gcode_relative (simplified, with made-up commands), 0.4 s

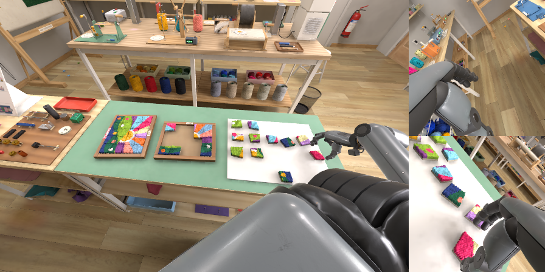R 180 -692 58, 0 0 -100, 97 -26 0, 64, tips 16 6 123, 27 87 125, 6 88 125, -13 40 67. L 483 477 309, 0 1 -100, -39 -92 -1, 96, tips 17 13 122, 29 -106 123, 6 -107 125, -18 -107 121. Base. Head -31 50. Camera 116 -40 631, 54 -33 -77, -52 -85 0

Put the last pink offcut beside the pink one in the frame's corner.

T1 G91 G1 X-0.5 Y-1.9 Z-4.5 A0.2 B0.1 C-4.5 S64.3
